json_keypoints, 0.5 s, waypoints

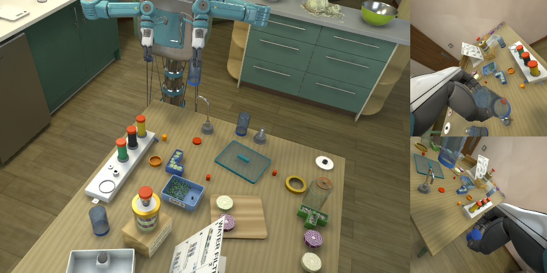R 375 12 280, 0 0 -100, 96 28 0, 22, tips 16 25 124, 21 62 125, 4 62 125. L 466 279 384, 0 1 -100, -93 -37 0, 51, tips 15 -12 124, 21 -79 125, 4 -78 125. Base. Camera 1686 645 1146, -70 -16 -69, -31 95 9
{"right": {"points": [375.2, 11.6, 399.9, 354.7, 5.7, 279.9, 395.5, 17.4, 279.9], "thumb": [15.5, 24.9, 124.1], "index": [21.4, 62.3, 125.1], "middle": [4.1, 62.1, 124.8]}, "left": {"points": [466.1, 278.2, 504.3, 433.0, 266.0, 384.2, 499.2, 292.1, 384.4], "thumb": [15.1, -12.5, 124.4], "index": [20.5, -78.9, 125.4], "middle": [4.0, -78.3, 125.4]}, "base": [0.0, 0.0, 0.000]}

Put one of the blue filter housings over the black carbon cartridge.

{"right": {"points": [376.2, 12.8, 399.7, 362.7, 8.5, 279.7, 389.1, 16.0, 279.6], "thumb": [15.5, 40.8, 120.1], "index": [20.8, 52.5, 122.1], "middle": [5.1, 58.1, 123.8]}, "left": {"points": [467.6, 278.9, 504.2, 440.6, 269.2, 384.3, 493.5, 289.8, 384.1], "thumb": [16.1, -39.5, 119.4], "index": [19.9, -60.4, 122.3], "middle": [4.1, -68.6, 123.2]}, "base": [-9.0, -76.2, 0.043]}
